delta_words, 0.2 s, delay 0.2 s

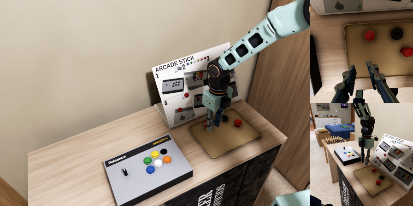R 175 705 615, 0 100 -1, 81 0 58, 30. Base. Camera 817, -7 67 74, 100 10 0

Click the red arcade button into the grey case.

R right 84 away 51 cw 14
